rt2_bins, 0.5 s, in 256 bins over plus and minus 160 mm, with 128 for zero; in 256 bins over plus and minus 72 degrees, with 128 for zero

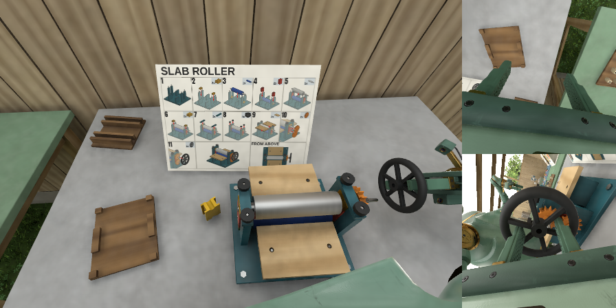R 261 -439 149, 22 98 1, 49 -10 -86, 48. L 339 337 291, 3 -1 -100, 29 96 0, 85. Base. Head -16 52. Camera 144 -21 551, 59 -17 -79, -28 -96 0

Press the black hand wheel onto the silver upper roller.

0 120 136 113 128 128 128 234 128 128 128 128 128 128 57 128 128 128 128 128
